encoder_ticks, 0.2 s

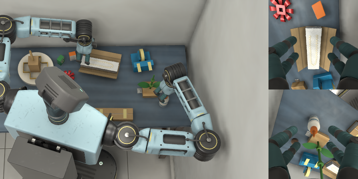R joints 101 85 -108 124 -94 83 80, 377 -339 915, 0 0 -100, -76 65 0, 57, tips 19 -37 131, 19 36 131, -19 36 131, -19 -36 131. L joints 85 26 -97 97 -96 81 77, 455 53 879, 1 0 -100, 99 11 1, 61, tips 19 39 131, 19 -39 131, -19 -39 130, -19 39 131. Torso joints 684. Base. Camera -336 -277 2667, 36 4 -93, 29 -96 7
3196,3014,816,3462,981,2994,2955,57,19,-37,131,19,36,131,-19,36,131,-19,-36,131,3016,2342,948,3147,956,2975,2930,61,19,39,131,19,-39,131,-19,-39,130,-19,39,131,684,0,0,2048

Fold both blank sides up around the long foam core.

3254,3000,886,3466,1062,3094,2920,108,19,-63,131,19,64,131,-19,64,131,-19,-64,131,3016,2342,948,3147,956,2974,2930,62,19,39,131,19,-39,131,-19,-39,130,-19,39,131,684,0,0,2048
